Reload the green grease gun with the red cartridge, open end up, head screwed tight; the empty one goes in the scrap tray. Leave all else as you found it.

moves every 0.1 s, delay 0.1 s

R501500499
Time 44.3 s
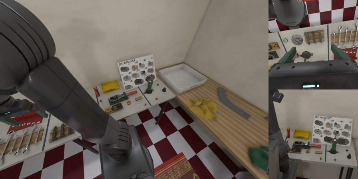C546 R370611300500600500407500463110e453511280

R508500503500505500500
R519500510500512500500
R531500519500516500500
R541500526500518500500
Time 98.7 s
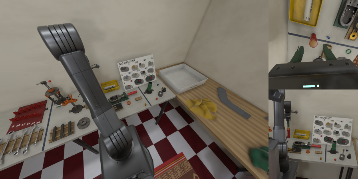C546 R407639399500600500567500426060e442526327

R500523498
R500524499
R501520499
R501514499
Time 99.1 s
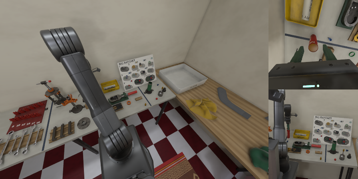C546 R407649398500600500567500426052e439530330

R501507499
hold
hold
R501500499500500500477
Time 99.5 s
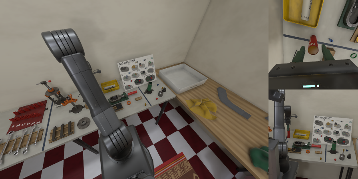C546 R407652398500600500567500426052e438531332

hold
hold
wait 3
R501488499
R501474499
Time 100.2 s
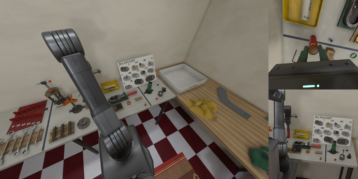C546 R407652398500600500567500426031e438531332

R501460499
R501452498
R503446499
R507447500
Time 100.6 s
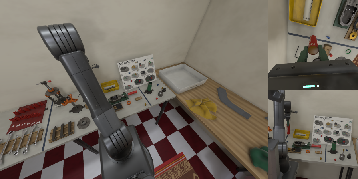C546 R407636398500600500567500426031e443525326

R518453501500500501500
R531462502
R543475502501500501500
R551488503
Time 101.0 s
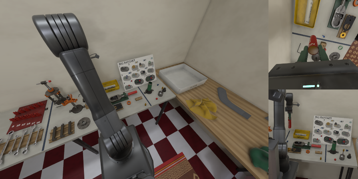C546 R415616399499600500567501426031e452519319

R554496504501500501500
R554500504502500501500
R555501503502500501500
R555500503502500501500
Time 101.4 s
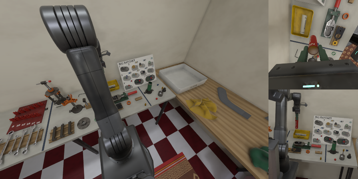C546 R437613401498600502567503426031e462515315

R554500503
R554500503501500501500
R554500504502500501500
R554500504502500501500
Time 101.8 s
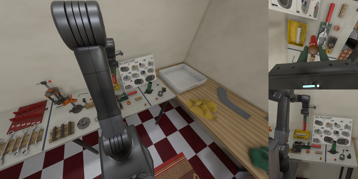C546 R460613403496600504567506426031e470513314

R554500503
R554500503501500501500
R554500503502500501500
R554500503
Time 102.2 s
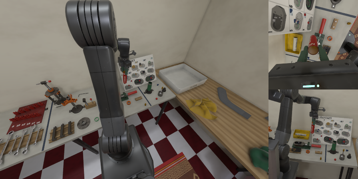C546 R480612405494600506567508426031e477513315

R554500503501500501500
R553501504501500501500
R553501503502500501500
R553500503
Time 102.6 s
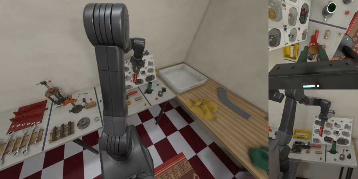C546 R506613407491599508567512427031e485515319

R554499503502500501500
R553500503
R548501502502500501500
R541503502
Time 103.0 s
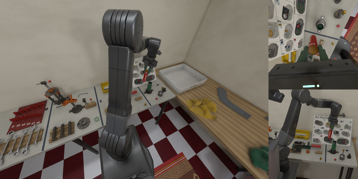C546 R529613409490599510567515427031e495518324

R526509501501500500500
R512514500501500501500
R503510499
R501504498501501500500
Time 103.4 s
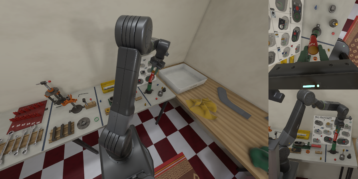C546 R541615410488599512567516427031e501522329

hold
hold
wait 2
R498500499
hold
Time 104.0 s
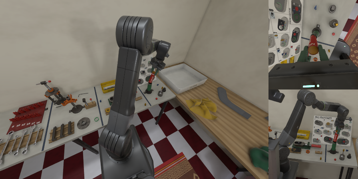C546 R542617410488598513566517427031e501522329

R498500498
hold
hold
hold
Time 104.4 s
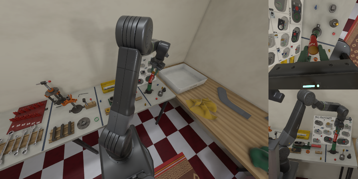C546 R541617410488598513566517427031e501522329

R500503499
R501507499
R501508498
R501505498
R501502497
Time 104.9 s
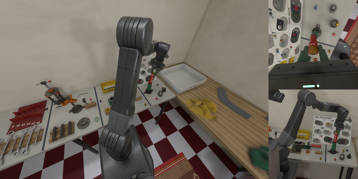C546 R542620410488598513566517427031e502522329

R501501497
R500501497499499499500
R498502499498499497500
R496502502496500495500
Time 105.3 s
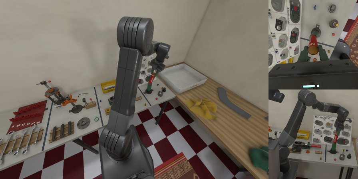C546 R542620409488599512567517427031e502522330

R495502504494500494500
R494503505493500494500
R494504505494500495500
R495502502497500497500
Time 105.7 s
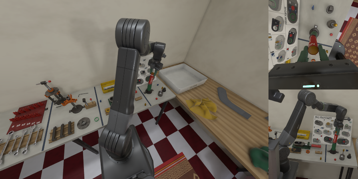C546 R540621411496600504568506427031e500524333

R498500500
hold
hold
R499511499500500500500
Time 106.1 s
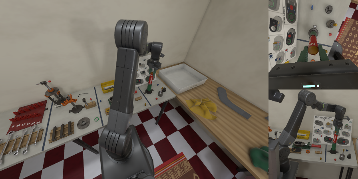C546 R539622412499600501568502426031e499525335

R499524499499500499500
R498535499
R498539499
R499537499
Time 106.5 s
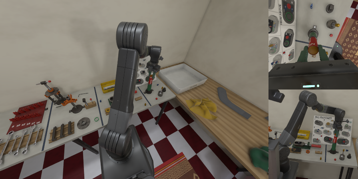C546 R539629413500600500568500426031e500527339

R499531499
R499522498
R499514498500500500531
R500507498
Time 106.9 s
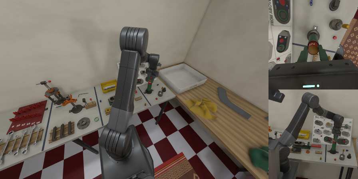C546 R539644413500600500568500426031e501532344

hold
hold
hold
hold
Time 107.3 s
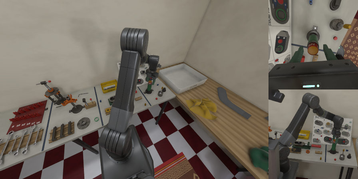C546 R539646413500600500568500426062e501532345

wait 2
R499490499
R500480499500499500508
R505475497
R511477493500498500500
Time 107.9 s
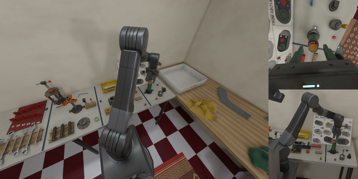C546 R539641413500600500568500427062e501531343

R523485489
R534494485500498500500
R541499482
R543501481500498500500
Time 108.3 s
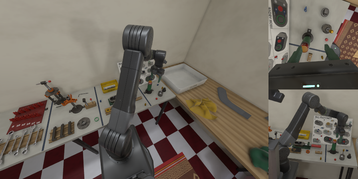C546 R551635408500600500570500429070e505529339

R539503482
R532506485500499499500
R520511490500498499500
R510515495
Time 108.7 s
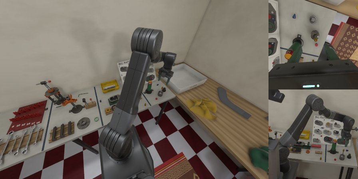C546 R565636402500600500571500430070e513531338

R503511497
hold
hold
R499500499
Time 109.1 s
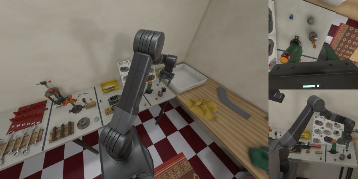C546 R568640401500600500572500431070e515533339

R499503499
R500513499
R500526499
R499542499
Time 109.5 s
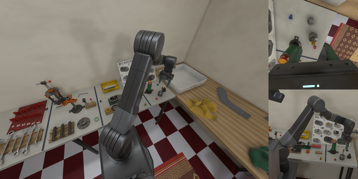C546 R568644401500600500572500431070e516534340

R499550499
R499548498
R499540498
R500529498
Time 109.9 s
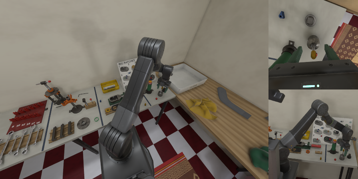C546 R567664401500600500572500431070e520542347

R500519499
R500509499
hold
R499500499501500500466
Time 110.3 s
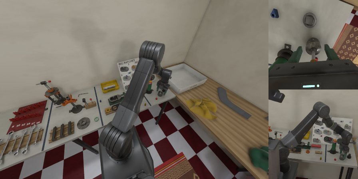C546 R567671401500600500572500431070e522547351

hold
R500500498
hold
hold
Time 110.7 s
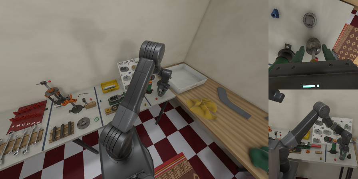C546 R568670401500600500572500431049e522546351

hold
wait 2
R499487499
R499472499
R500456499500500500500
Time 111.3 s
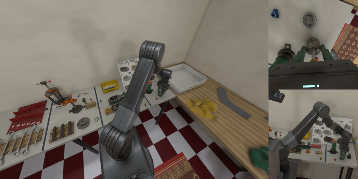C546 R567670401500600500572500431048e521545350

R500447498
R500446499
R499452499500501500500
R499464499
